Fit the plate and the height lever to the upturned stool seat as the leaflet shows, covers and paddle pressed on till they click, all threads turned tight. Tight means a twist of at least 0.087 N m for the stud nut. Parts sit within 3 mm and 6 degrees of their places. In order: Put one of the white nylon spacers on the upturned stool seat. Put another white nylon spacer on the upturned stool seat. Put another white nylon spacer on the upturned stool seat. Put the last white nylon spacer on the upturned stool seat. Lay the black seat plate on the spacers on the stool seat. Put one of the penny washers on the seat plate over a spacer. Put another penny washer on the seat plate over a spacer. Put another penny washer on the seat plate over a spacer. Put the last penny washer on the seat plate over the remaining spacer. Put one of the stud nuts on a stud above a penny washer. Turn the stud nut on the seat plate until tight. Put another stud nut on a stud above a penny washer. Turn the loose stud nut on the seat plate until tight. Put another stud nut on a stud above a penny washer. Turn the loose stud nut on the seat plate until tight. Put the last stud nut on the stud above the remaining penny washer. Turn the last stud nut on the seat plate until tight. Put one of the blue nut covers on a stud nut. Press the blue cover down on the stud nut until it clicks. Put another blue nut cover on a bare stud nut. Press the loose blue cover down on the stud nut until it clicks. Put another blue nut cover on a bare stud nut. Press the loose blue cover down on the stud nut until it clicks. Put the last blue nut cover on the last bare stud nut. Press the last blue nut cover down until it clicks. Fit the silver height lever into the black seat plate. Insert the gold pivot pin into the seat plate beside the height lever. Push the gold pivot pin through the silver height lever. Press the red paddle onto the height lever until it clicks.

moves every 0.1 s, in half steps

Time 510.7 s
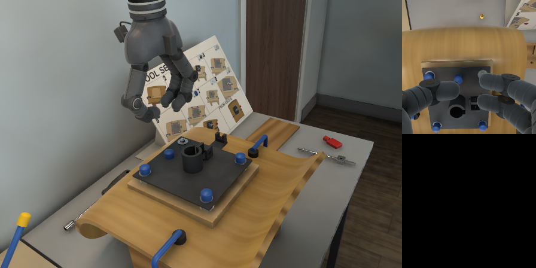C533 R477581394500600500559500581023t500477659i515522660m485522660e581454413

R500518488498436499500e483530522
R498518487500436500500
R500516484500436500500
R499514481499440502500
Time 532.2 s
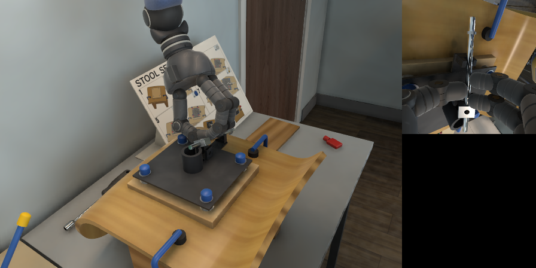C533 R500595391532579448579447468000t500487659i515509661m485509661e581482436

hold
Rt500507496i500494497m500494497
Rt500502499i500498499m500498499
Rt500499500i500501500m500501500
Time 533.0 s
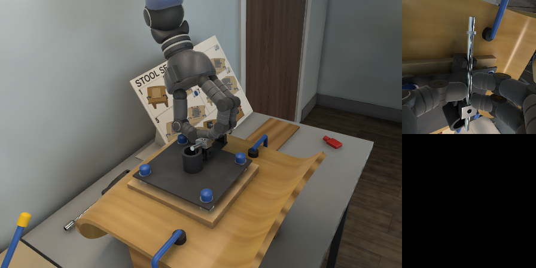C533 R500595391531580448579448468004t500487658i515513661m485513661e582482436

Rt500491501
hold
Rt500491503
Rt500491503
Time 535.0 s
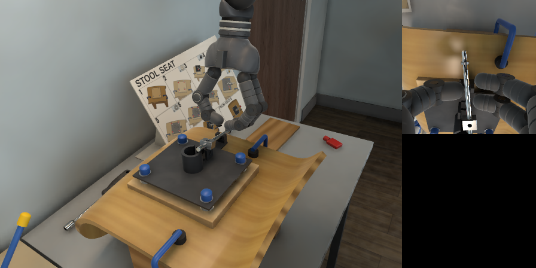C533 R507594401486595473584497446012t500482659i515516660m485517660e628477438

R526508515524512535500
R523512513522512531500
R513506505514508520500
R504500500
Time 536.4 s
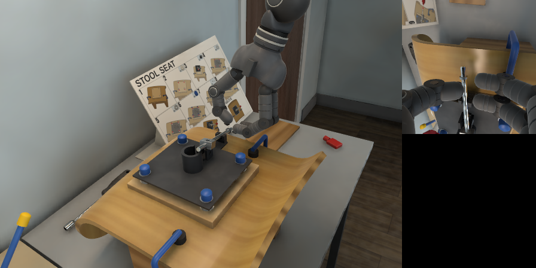C533 R511597405461592492576527440012t500482659i515517660m485517660e644479437

hold
R494502506500486500500
R488508514499474502500
R488514509497480501500
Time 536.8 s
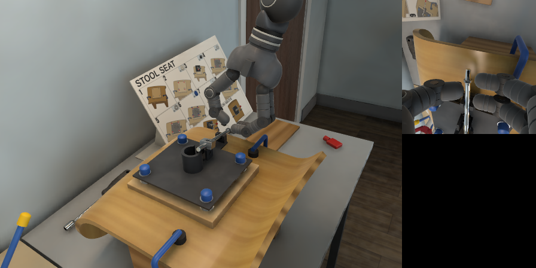C533 R509599407462591487582527449012t500482659i515517660m485517660e644480438

R493514500500492500500
R496508495
hold
R502498497500500500500
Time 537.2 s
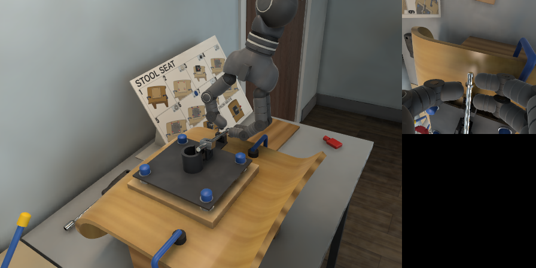C533 R508600406462592486583527451012t500482659i515517660m485517660e642481439

hold
hold
hold
R499498497
R499500497
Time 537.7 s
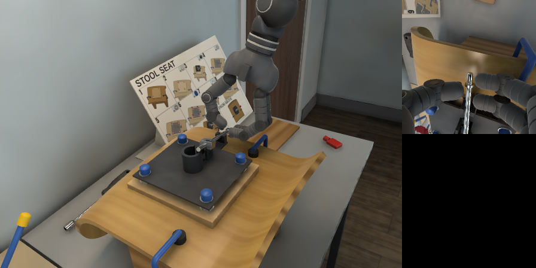C533 R508601406462592486583527451012t500482659i515517660m485517660e642482439

hold
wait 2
Rt500505500i500495500m500495500
hold
Ri500495500m500495500
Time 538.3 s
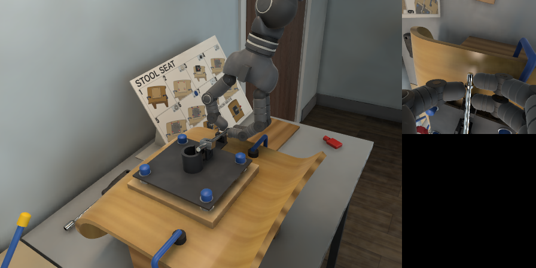C533 R508601406462592486583527451006t500485659i515513660m485513660e641482439

Rt500504500i500495500m500495500
Rt500499500i500499500m500499500
Rt500502497i500498498m500498498
R501496498t500503497
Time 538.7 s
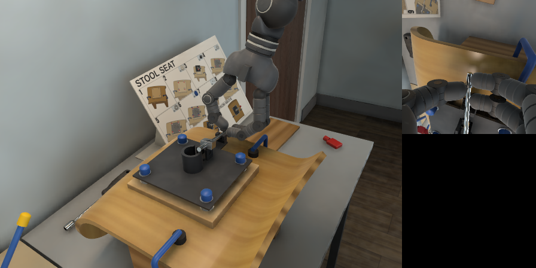C533 R508601406462592486583527451003t500485659i515511660m485511660e641482439

R501492498t500504498i500497499m500497499
R501490498499500495500t500505498
R500490496494500487500m500496499
R498492496490502481500t500505497i500496498m500496498
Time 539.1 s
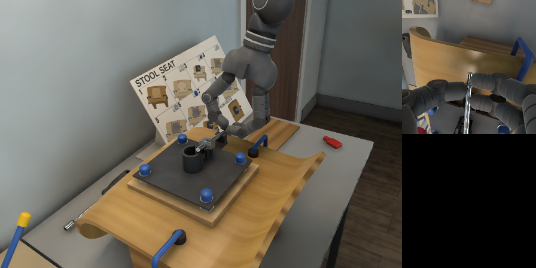C533 R508600406466593484584522450003t500486659i515511660m485511661e639481439

R499492497490502478500t500506497i500495498
R499492497491500476500
R500494496490500478500t500507496i500495497m500494497
R502496497488502477500
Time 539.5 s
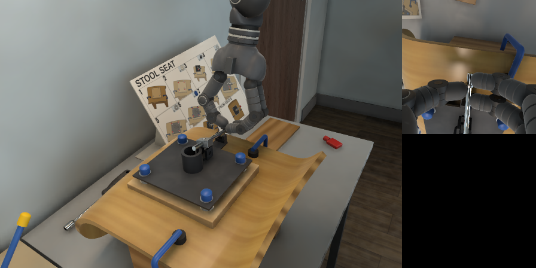C533 R508599405482596477586504449003t500486659i515511660m485511661e629478439

R501496498488502477500
R500496496491500483500t500508495i500493497m500493496
hold
hold
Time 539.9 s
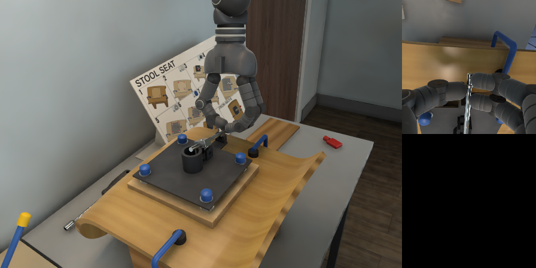C533 R509599405493596471585490449003t500486659i515511660m485511661e621478439

Rt500510494i500492496m500492495
R503496499
hold
Rt500511493i500491495m500491495
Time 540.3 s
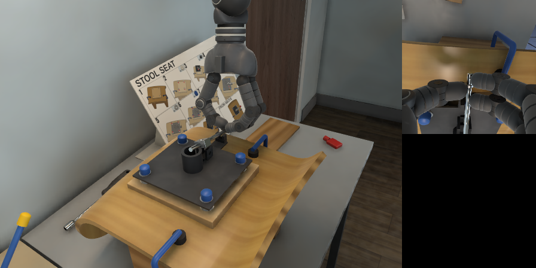C533 R509599405493596471585490449003t500486659i515511660m485511661e621478439

hold
R503496499
R504496500t500512492i500490495m500490494
hold
hold
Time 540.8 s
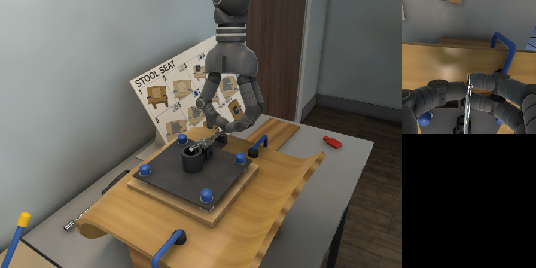C533 R509599405493596471585490449002t500486659i515511660m485511661e621478439

hold
hold
R501498498494498494500
R499500497489498487500
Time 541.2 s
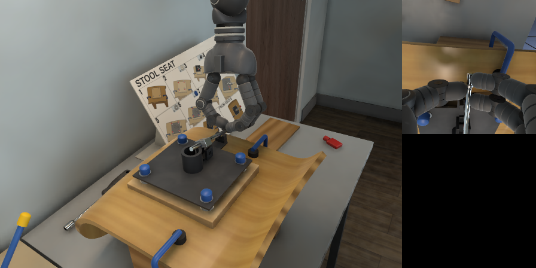C533 R509599405497595469585486450002t500486659i515511660m485511661e620478439

R498504499487498486500
R499504497489496491500
R501500498493498496500
hold
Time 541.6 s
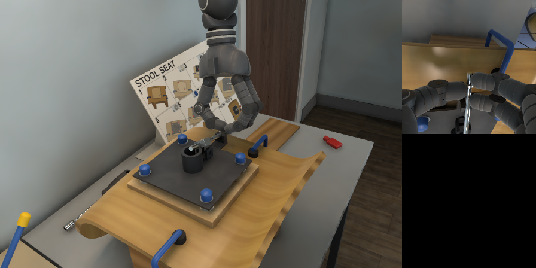C533 R509600405503593463585478452002t500486659i515511660m485511661e614479440

hold
hold
Rt500510494i500493496m500492496
Rt500503498i500497499m500497499
Rt500499500i500501500m500501500
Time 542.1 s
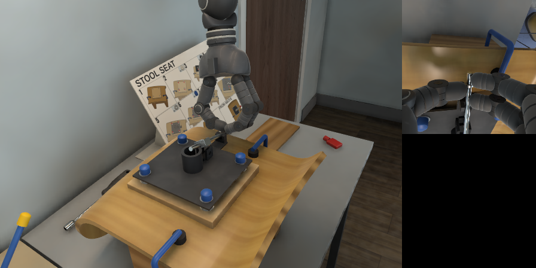C533 R509600405503593463585478452003t500486659i515511661m485511661e614480440

Rt500498500i500502500m500502500
Rt500496500i500504500m500504500
R504498498t500494500i500507500m500507500
hold
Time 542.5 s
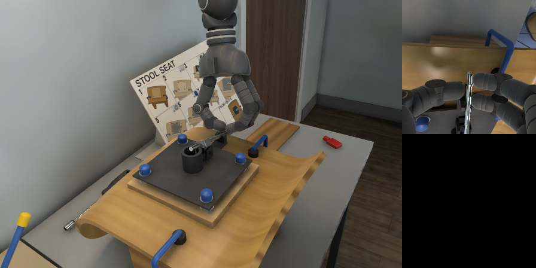C533 R509600405503593462585478452010t500482659i515515661m485515661e614480440

Rt500498499m500503499
hold
hold
R501496498502500501500
R504498498509504512500
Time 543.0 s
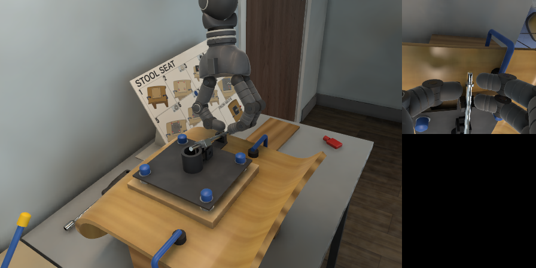C533 R508600405502593464585480451016t500480659i515519661m485518660e614480440

R507498495518506524500i500500499
R510496494522510531500
R508496493521512533500
R505498496519512532500
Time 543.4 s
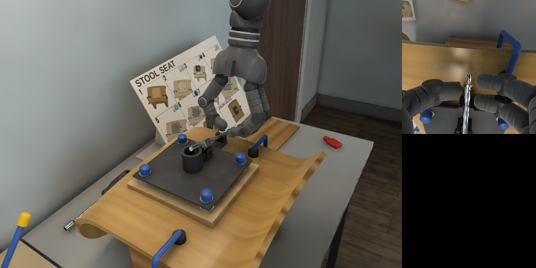C533 R509600404478595479583506444016t500480658i515518660m485518660e629480440

R505500496519510532500
R506500497521512533500
R506500494520512530500
R505496496512506519500
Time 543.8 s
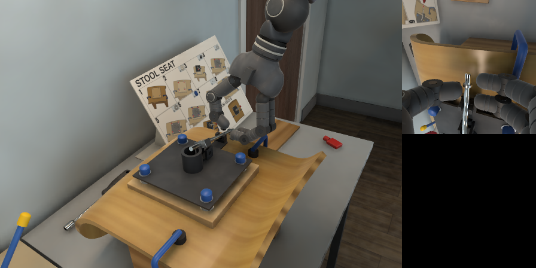C533 R509600404457590494574531440016t500480658i515518660m485518660e643481439

hold
hold
hold
hold
hold
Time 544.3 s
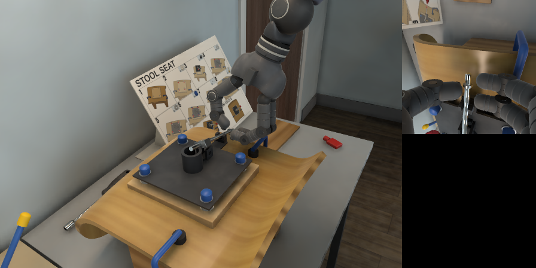C533 R509600405456590495574532440016t500480658i515518660m485518660e644482438

hold
R499498497
R499500497
R499500497
hold
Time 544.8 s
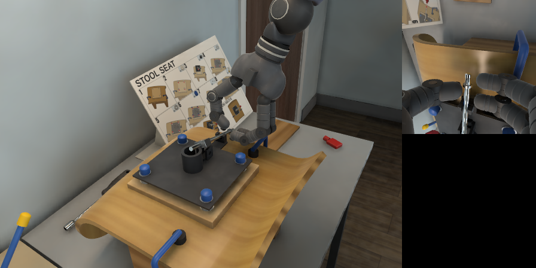C533 R509601404456590495574532440016t500480658i515518660m485518660e644482439

hold
R499496497
R498498499
hold
hold
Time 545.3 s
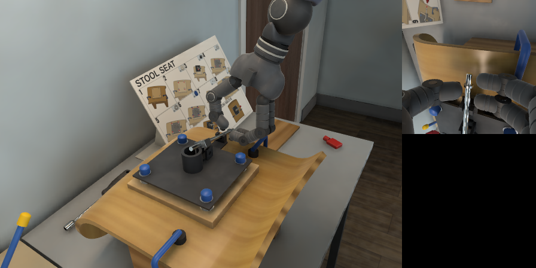C533 R509601405456590495574532440016t500480658i515518660m485518660e643482439

hold
Rt500505500i500495500m500495500
hold
Rt500505500m500495500
Rt500504500i500495500m500495500
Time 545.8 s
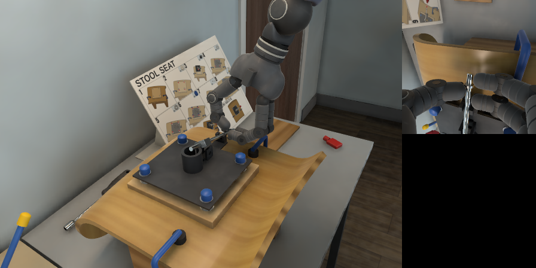C533 R509601405456590495574532441008t500484658i515515660m485514660e643482439

Rt500498500m500495500
Ri500495500m500495500
Rt500502499i500499500m500499499
Rt500505498i500500499m500500499
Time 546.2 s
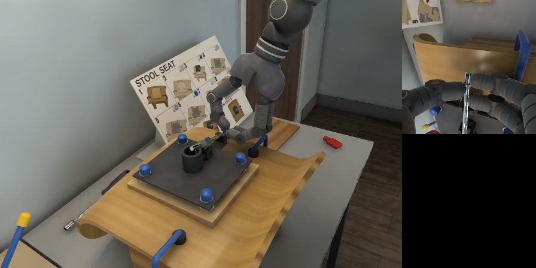C533 R509601405456590495574532441004t500483659i515510660m485509660e643482439

R501494498t500506498i500500499m500499499
R500490500i500498499
R500486500498498492500i500497499m500497499
R499484502492494477500t500505497i500496498m500496498
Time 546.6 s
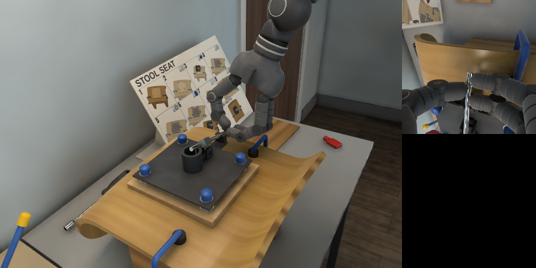C533 R509600405457590495574532441003t500486659i515511660m485511660e643481438

R498484503489492466500
R495484504489492464500t500506497i500495498m500495497
R495484504488492461500
R498484503488492461500t500507496m500494497
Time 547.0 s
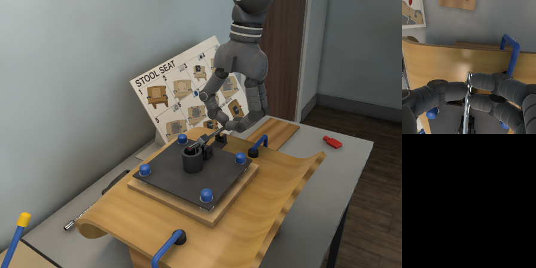C533 R509597406483597484583505444002t500486659i515511660m485511660e627475437

R499486502489492464500i500494498e399492495
R501486503489494466500t500508495i500494497e405500496
R501488503489494466500m500493496
R499488502490496469500
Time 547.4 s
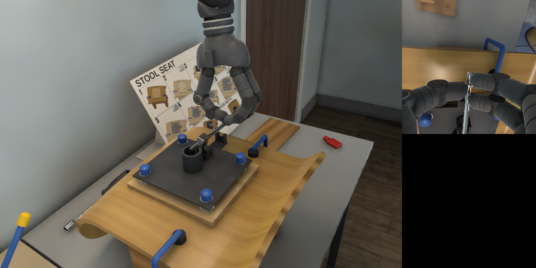C533 R509595407510597476584479449002t500486659i515511660m485510660e607473435

R500490500491498472500t500509495i500493497
R502490501490498473500t500510494
R502490501492498474500
R502492501492498474500t500511493i500492496m500492495
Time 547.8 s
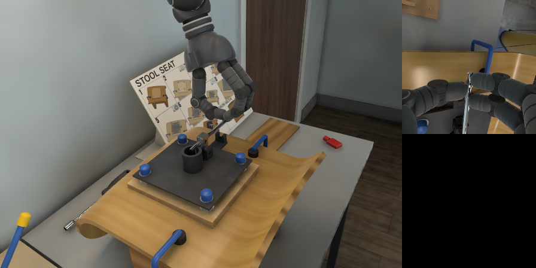C533 R509593407529591470578459453002t500486659i515511660m485510661e589469429

R502492501491498476500
R500492500492498477500
R500492500494498478500t500512492i500491495m500491494
R502494501493500480500
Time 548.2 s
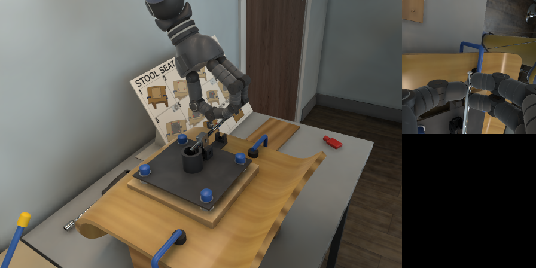C533 R509592407545582466570443457002t500486659i515511660m485510660e571465419

R503494499493500484500
hold
hold
hold
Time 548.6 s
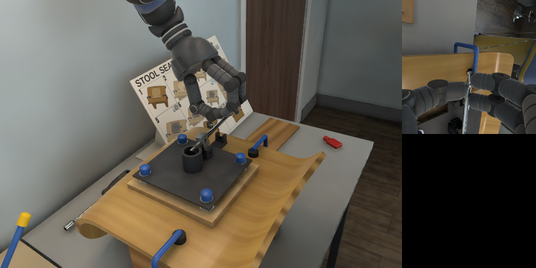C533 R510591408551578463566437458002t500486659i515511660m485510660e562463413

R503496499
hold
hold
R506498497504500509500e527504518
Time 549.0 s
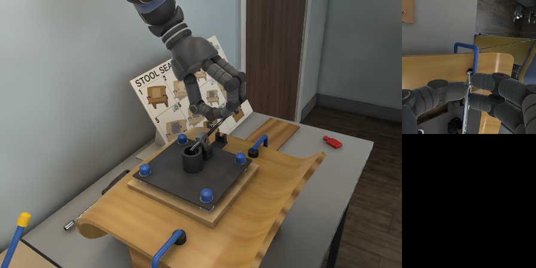C533 R509591408551578463566437458002t500486659i515511660m485510660e562463413

R509496496508502518500e563500534
R512494495510502522500e578498538
R511496497511502525500e580496534
R507498495509502524500
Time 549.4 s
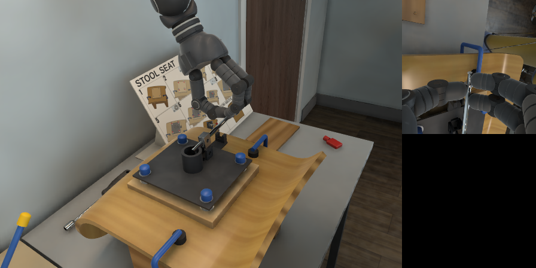C533 R510591407541585468572448454002t500486659i515511660m485510660e579462420

R505498496506502517500
R502498497
hold
hold
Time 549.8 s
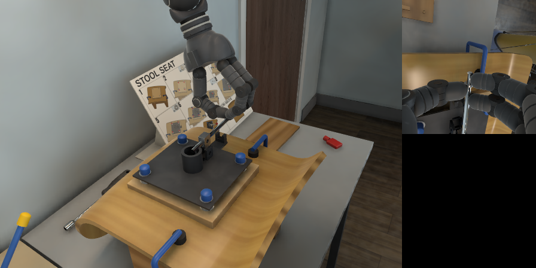C533 R510592407532590471577457452002t500486659i515511660m485510660e587463423

hold
hold
hold
hold
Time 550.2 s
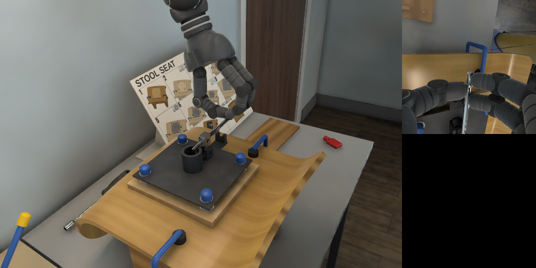C533 R511592407532590471577457452002t500486659i515511660m485510660e587463423

R503496499
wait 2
R504496498501500503500
R504496498501502503500
hold
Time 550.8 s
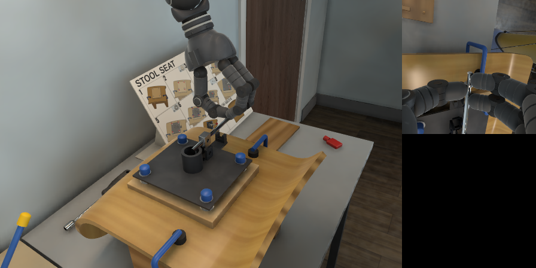C533 R511592407531591471576458451002t500486659i515511660m485510660e589463424

R501498498
R501500498
R501500498
R503502499t500513491i500491496
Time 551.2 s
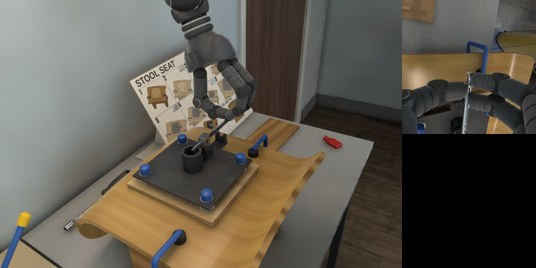C533 R511592407531591471576458451002t500486659i515511660m485510660e588463424

R504504498
R504506498
R501508498
R501510498
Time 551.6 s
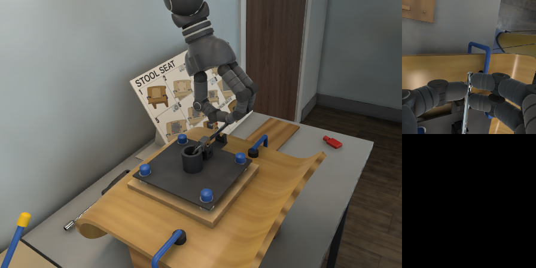C533 R511595407531591471576458451002t500486659i515511660m485510660e588465425

R504510498
R504508498
R503506499
R503504499
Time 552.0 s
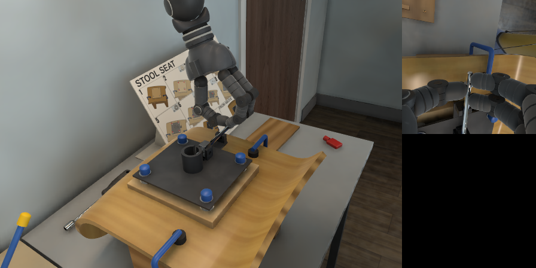C533 R511597407531591471576458451002t500486659i515511660m485510660e587466426

hold
R502498497
hold
R500498496
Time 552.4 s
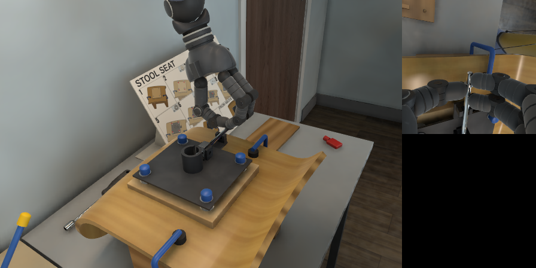C533 R511598407531591471577458451002t500486659i515511660m485510660e587467427

hold
R502500497
R504500498
hold
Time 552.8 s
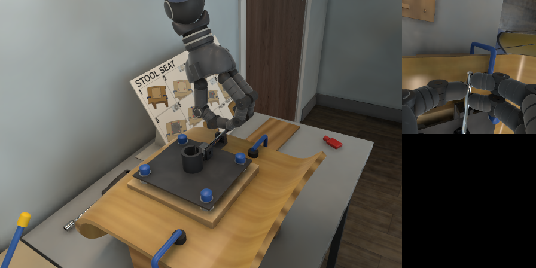C533 R511598406531591471577458451002t500486659i515511660m485510660e587467427

R503498499
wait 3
Rt500507495i500496498m500495497
Rt500500499i500499500m500499500
R501494498t500498500i500501500m500502500
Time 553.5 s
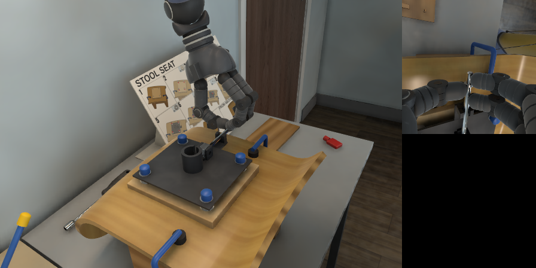C533 R511599407531591471577458451002t500486659i515511660m485510660e587467427

Rt500497500i500503500m500503500
Rt500496500i500505500m500505500
Rt500496500i500506500m500506500
hold
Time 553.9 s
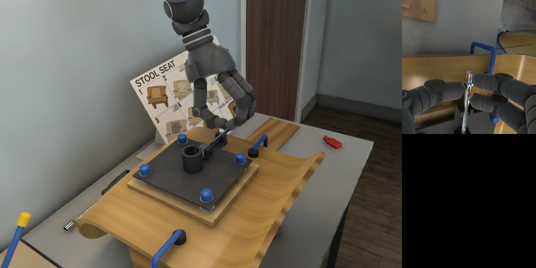C533 R510598407531591471577458451011t500481659i515515660m485515660e587467427

Rt500499499
hold
hold
R499490502t500501500
R492476507
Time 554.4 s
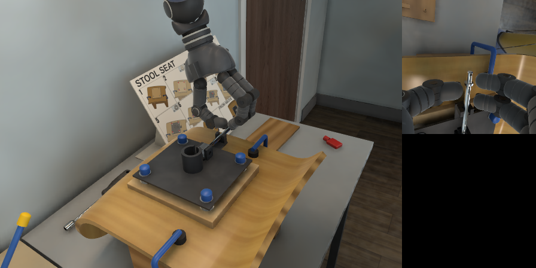C533 R510598407531591471577458451014t500481658i515518660m485517660e587467427

R475470511502492501500
R456472516500478504500
R435482520500464507500e413488455
R416490526499454509500e401516468
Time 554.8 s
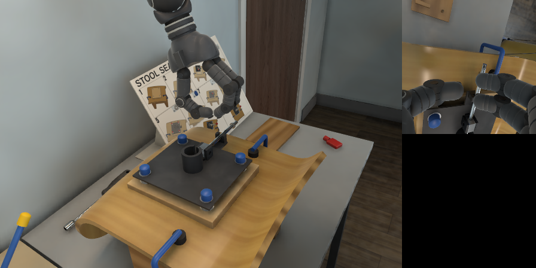C533 R503593410532591474582460460013t500481658i515518660m485517660e576462419

R409498526498452508500e400538482
R411500527498454508500e405542485
R415498527498454508500e408532472
R416498526497452510500e406522455
